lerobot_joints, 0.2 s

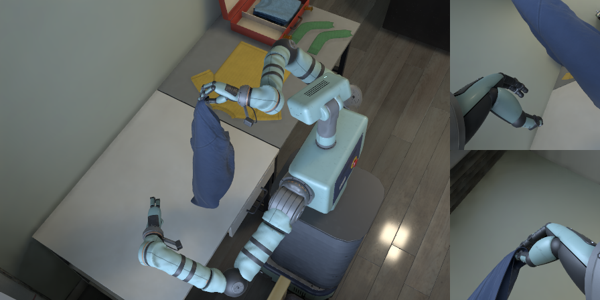R joints 135 21 -52 90 76 -116 127, 379 183 833, 73 38 -57, 62 1 79, 0, tips 15 33 104, 18 45 106, 4 40 102. L joints 7 68 37 90 152 -97 -19, 414 465 507, 37 -44 -82, -53 63 -57, 53, tips 13 -7 105, 18 -72 105, 3 -72 105. Torso joints 274. Base. Camera -186 842 1955, 31 -41 -86, -85 -53 -6
{"right_j1.pos": 134.6, "right_j2.pos": 20.7, "right_j3.pos": -52.4, "right_j4.pos": 90.1, "right_j5.pos": 76.0, "right_j6.pos": -115.5, "right_j7.pos": 126.8, "right_grip.pos": 0, "right_thumb_x.pos": 14.6, "right_thumb_y.pos": 33.2, "right_thumb_z.pos": 104.3, "right_index_x.pos": 18.0, "right_index_y.pos": 45.1, "right_index_z.pos": 106.3, "right_middle_x.pos": 3.8, "right_middle_y.pos": 40.2, "right_middle_z.pos": 102.5, "left_j1.pos": 7.4, "left_j2.pos": 67.8, "left_j3.pos": 36.5, "left_j4.pos": 89.8, "left_j5.pos": 151.6, "left_j6.pos": -96.6, "left_j7.pos": -19.3, "left_grip.pos": 65, "left_thumb_x.pos": 12.8, "left_thumb_y.pos": -6.7, "left_thumb_z.pos": 104.7, "left_index_x.pos": 17.7, "left_index_y.pos": -72.1, "left_index_z.pos": 105.5, "left_middle_x.pos": 3.3, "left_middle_y.pos": -71.9, "left_middle_z.pos": 105.3, "t1.pos": 274.4, "forward.pos": 0.0, "left.pos": 0.0, "turn_left.pos": 0.0}

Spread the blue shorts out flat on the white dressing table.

{"right_j1.pos": 133.7, "right_j2.pos": 21.6, "right_j3.pos": -51.6, "right_j4.pos": 88.4, "right_j5.pos": 79.9, "right_j6.pos": -117.9, "right_j7.pos": 130.7, "right_grip.pos": 0, "right_thumb_x.pos": 17.4, "right_thumb_y.pos": 65.2, "right_thumb_z.pos": 86.3, "right_index_x.pos": 15.4, "right_index_y.pos": 20.3, "right_index_z.pos": 93.1, "right_middle_x.pos": 3.9, "right_middle_y.pos": 35.3, "right_middle_z.pos": 99.7, "left_j1.pos": 7.3, "left_j2.pos": 67.8, "left_j3.pos": 36.6, "left_j4.pos": 89.8, "left_j5.pos": 151.6, "left_j6.pos": -96.6, "left_j7.pos": -19.3, "left_grip.pos": 65, "left_thumb_x.pos": 12.9, "left_thumb_y.pos": -6.4, "left_thumb_z.pos": 104.7, "left_index_x.pos": 17.7, "left_index_y.pos": -72.4, "left_index_z.pos": 105.5, "left_middle_x.pos": 3.1, "left_middle_y.pos": -72.3, "left_middle_z.pos": 105.3, "t1.pos": 274.4, "forward.pos": 0.2, "left.pos": 0.1, "turn_left.pos": 0.0}
